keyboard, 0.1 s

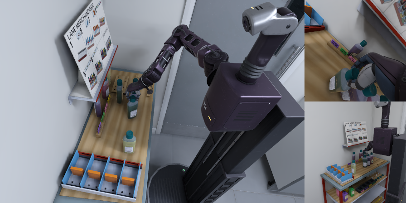R -20 778 732, 0 100 0, -100 0 7, 28, tips 13 17 104, 20 57 105, 5 57 105, -9 36 47, -18 35 43. Base. Camera 954, 9 73 68, 99 -12 0

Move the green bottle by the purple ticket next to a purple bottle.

> x15 thumb -1 -8 3 index 1 4 1 middle 0 4 2
